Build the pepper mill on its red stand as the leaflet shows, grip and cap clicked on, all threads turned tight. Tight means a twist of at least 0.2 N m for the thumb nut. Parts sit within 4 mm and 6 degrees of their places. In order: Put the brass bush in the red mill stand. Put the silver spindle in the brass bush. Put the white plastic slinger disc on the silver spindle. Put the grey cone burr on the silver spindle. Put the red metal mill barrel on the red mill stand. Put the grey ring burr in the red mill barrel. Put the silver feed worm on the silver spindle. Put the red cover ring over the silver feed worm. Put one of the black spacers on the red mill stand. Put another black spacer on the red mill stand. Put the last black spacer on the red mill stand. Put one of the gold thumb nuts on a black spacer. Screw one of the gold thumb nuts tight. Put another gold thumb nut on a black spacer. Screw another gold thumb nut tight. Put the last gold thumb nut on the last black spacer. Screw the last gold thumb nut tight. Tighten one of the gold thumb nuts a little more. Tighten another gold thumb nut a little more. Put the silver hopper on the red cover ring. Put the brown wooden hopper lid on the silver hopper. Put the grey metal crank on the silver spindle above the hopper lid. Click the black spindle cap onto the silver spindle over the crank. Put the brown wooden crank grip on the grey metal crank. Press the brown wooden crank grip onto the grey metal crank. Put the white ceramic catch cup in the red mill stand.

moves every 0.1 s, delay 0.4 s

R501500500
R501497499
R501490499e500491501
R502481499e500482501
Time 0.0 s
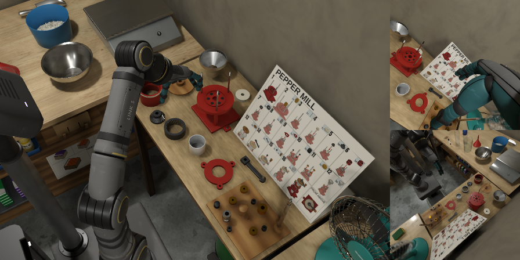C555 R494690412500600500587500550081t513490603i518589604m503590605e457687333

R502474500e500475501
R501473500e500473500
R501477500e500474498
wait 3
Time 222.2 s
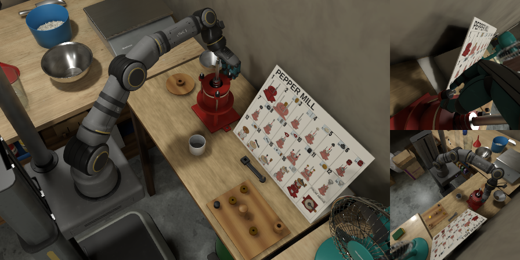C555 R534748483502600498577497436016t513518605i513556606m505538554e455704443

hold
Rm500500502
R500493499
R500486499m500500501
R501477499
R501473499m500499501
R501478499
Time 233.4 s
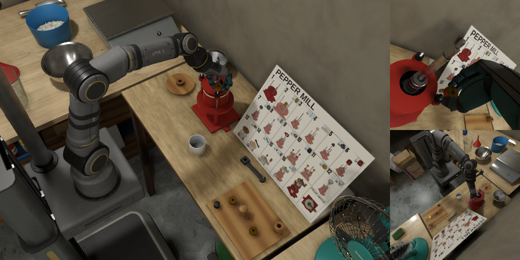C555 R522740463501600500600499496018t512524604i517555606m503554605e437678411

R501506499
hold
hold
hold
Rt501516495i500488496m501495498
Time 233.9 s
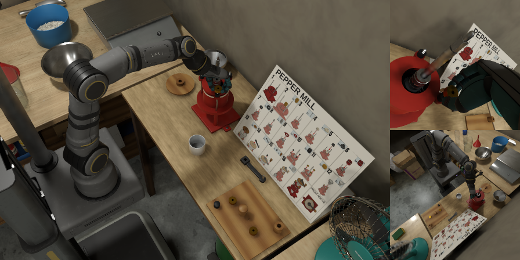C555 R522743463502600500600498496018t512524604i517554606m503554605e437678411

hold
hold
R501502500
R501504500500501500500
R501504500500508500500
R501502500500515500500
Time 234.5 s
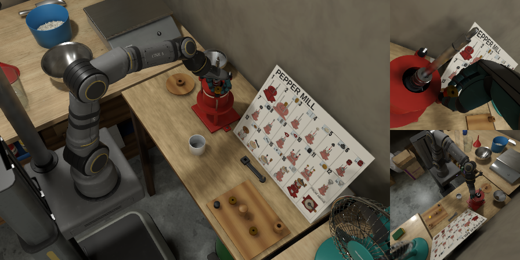C555 R522744463502600500600498496018t512523604i518554605m503554605e437678411

R502501500500521500500t503516495
R502501500500522500500
R501501500500517500500
hold
Rt505517496i499490497
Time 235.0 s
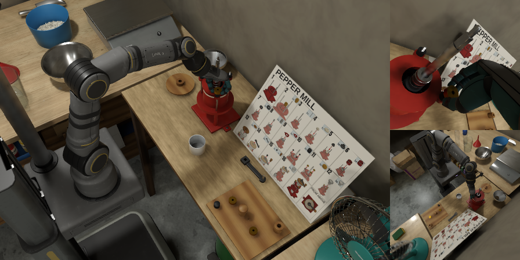C555 R522745463502600500599498489018t511523604i518553605m504554605e438679413

hold
hold
R501501500
R502500500500500501500t502509498i499494498m500497499
R503498500500500502500t499500500i500499500m500499500
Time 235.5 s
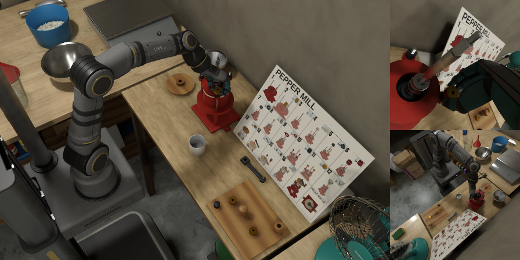C555 R522745463503600500595498469018t511523604i518553605m504554605e439680416

R503497500500500503500t500499500i500501500m500501500
Rt500499500i500502500m500502500
Rt500499500i500503500m500503500
Rt501498500i500503500m500503500
Rt501497499i500505500m500505500
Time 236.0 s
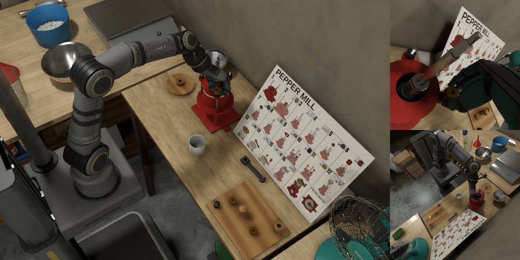C555 R522745463502600500595498468019t512522605i518554605m504554605e440680416

hold
Rt501499500
hold
R500500497t500501500
R500500488t500501500
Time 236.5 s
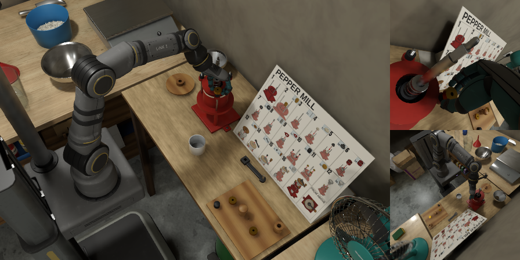C555 R523744463500600500595500468027t512518605i518558605m503558605e440681417

R501500481
R508501491
R514500509
R511501525
R502501531
R489501521t507508500
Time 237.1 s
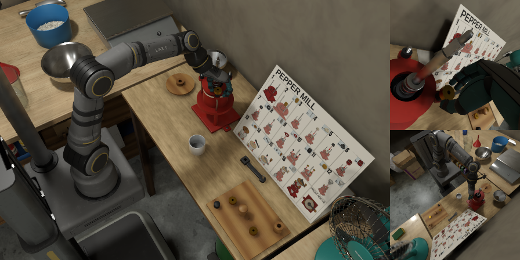C555 R522744460500600500595500468030t513518605i518561605m503561605e439680415

R479500504
R478499484t501501500
R485499471
R499500470
R511500476m500494499
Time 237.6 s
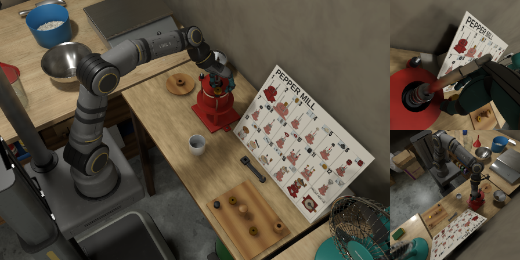C555 R524744467500600500595500468031t512517605i518561605m503561605e442682420

R521500495i499495500m500498500
R524501515i500498500
R515501528m500501500
R502500532
R489501521t506507500i500501500
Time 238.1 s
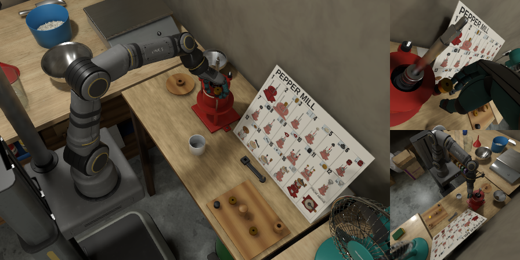C555 R520744459500600500595500469030t513518605i518562606m504561605e438679413

R480500504
R478499484t500501500
R485499471
R499500469
R511500476m500494499
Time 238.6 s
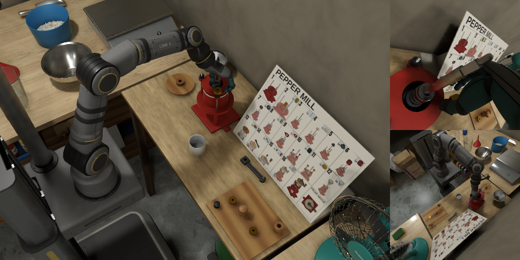C555 R525744466499600500595500468032t512516605i518560606m504561605e442682420

R520500495i499495499m500498500
R523501515
R515501528i500499500m500501500
R503500531
R490501521t506507499
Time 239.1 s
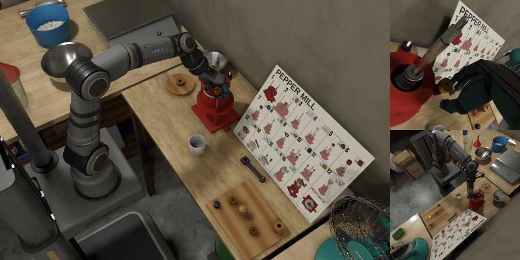C555 R520744459500600500595500468031t513518605i518562606m504561605e438679413

R480500504
R478499484t501501500
R485499471
R499500469m499495499
R511500476m499494499
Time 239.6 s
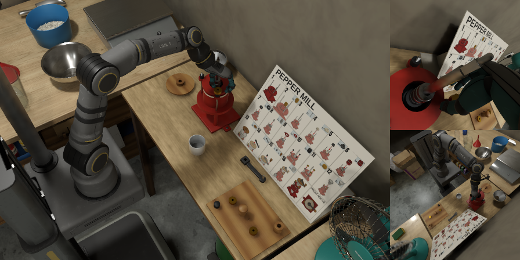C555 R524745467499600500595500468031t512517605i518560605m504561605e442682420

R520500495i499495499m500498500
R523500515i499499500
R514501528m500501500
R503500532i500501500
R490501521t505507500
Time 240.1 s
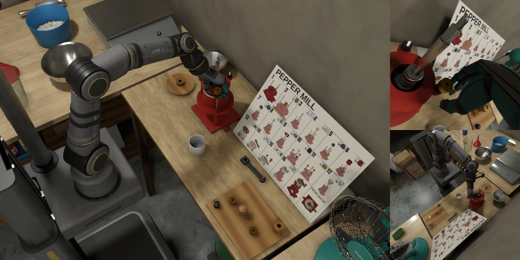C555 R520745459500600500595500469031t513518605i518561606m503561605e438679413

R480500504
R478499483t501501500
R485499470
R499500469m500495499
R511500477i499496500m500495499
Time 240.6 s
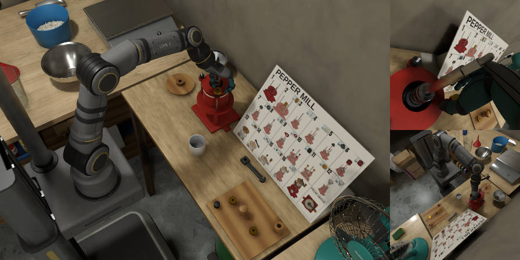C555 R525745466499600500595500468032t512516605i517561605m503561605e442682420

R520500496m500499500
R523501515
R514501527
R504500532
R500501525t505506500
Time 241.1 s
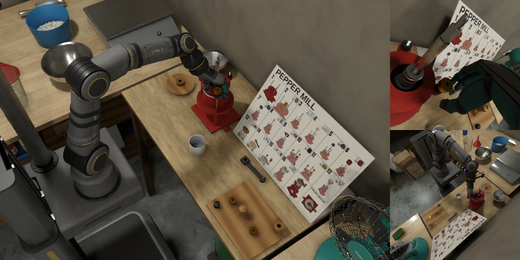C555 R520745459500600500595500469031t513518605i518563606m503561605e438679413

Rt502504499
hold
hold
Rt500499500
hold
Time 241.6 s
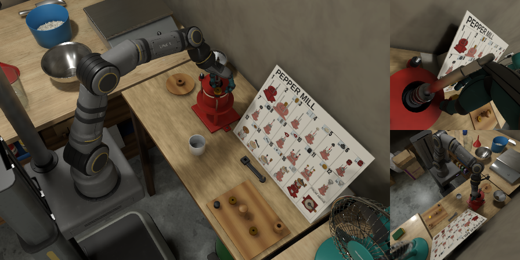C555 R525745467499600500595500468031t513517605i517560606m503560605e442682421

R495499497
R485499494
R480499485
R482500473
R493500468
R505501471m500494498
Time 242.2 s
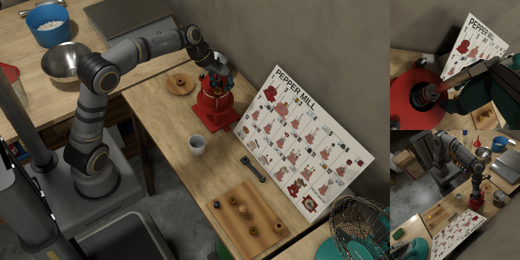C555 R524745468500600500595500468030t513518604i517560606m503560605e442683421

R516500486m500497499
R523500506i500498499m500499500
R520500522
R509501531
R496501527t504505500i500501500
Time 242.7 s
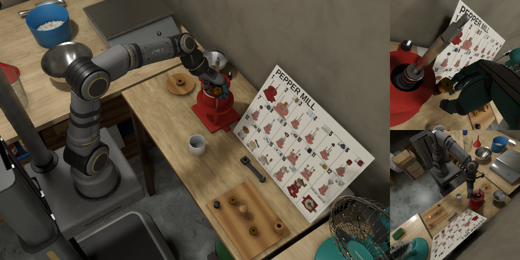C555 R520745459500600500595500469031t513518604i518561606m503561605e438679414

R484501513t504507500
R478499494t501503500
R481499476t500501500
R492500469
R505500471
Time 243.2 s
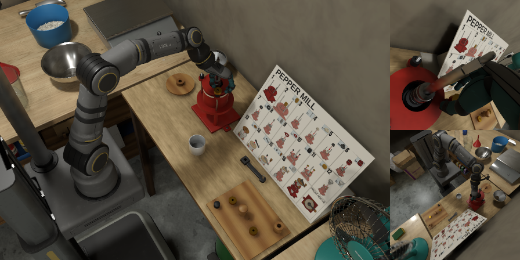C555 R524745467499600500595500468031t512517604i518560605m503560605e442682420

R516500485i499495500
R523500506
R520500522i500499500
R508500531
R496500528t506504500
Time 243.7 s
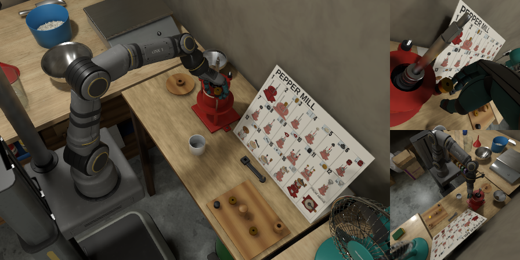C555 R520745459500600500595500469030t513519604i518562605m503561605e438679414

R484501514t506507500
R479500494t502502500
R481499476
R492500469t499500500
R505500471
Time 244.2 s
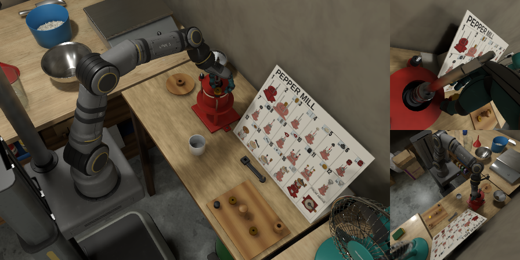C555 R525745466499600500595500468032t511516605i518560605m503560605e442682420

R516500485
R523500505
R519501522
R508501531
R496500528t506504500
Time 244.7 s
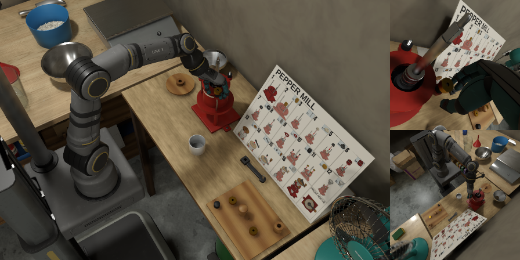C555 R520745460500600500595500469031t513518605i518562606m503561605e438679414

R484500514t506506500
R479500494t502502500
R481499476
R492500468
R505500471
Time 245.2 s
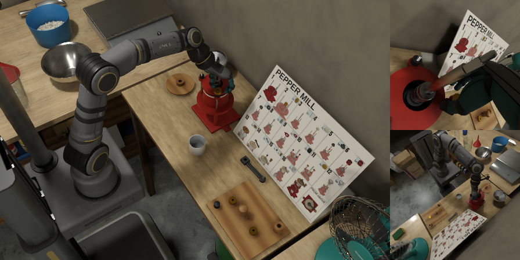C555 R524745467499600499595500468031t512517605i518560605m503560605e442682420

R516500485
R523500506
R520501522
R509501531
R496501527
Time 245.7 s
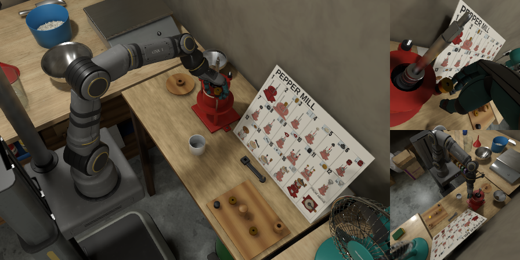C555 R520745459500600500595500469030t513518605i518561605m503561605e438679414

R484500514t505507499
R478499494t501503500
R480499476t500501500
R492500474t499499500
R504500488
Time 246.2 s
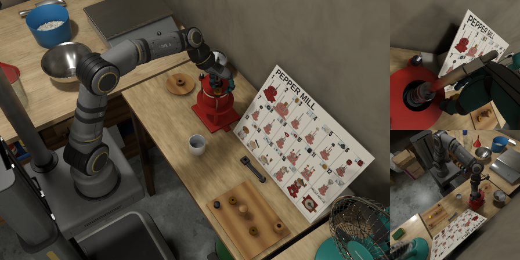C555 R524746467499600499595500468031t512517605i518560605m503560605e442682420

R511500501m500497499
Ri499495499m500499500
Ri500498500
Rm500501500
R501500500i500501500
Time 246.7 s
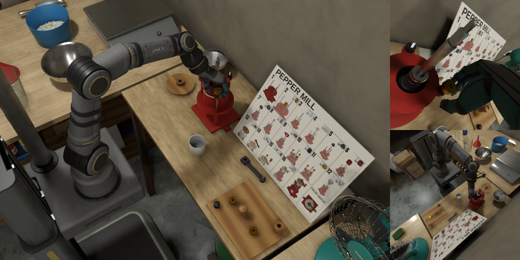C555 R520745461500600500595500469032t513518605i518564606m503561605e438679415

hold
R501500498
R501499488
R503498481
R510498491
R515499509
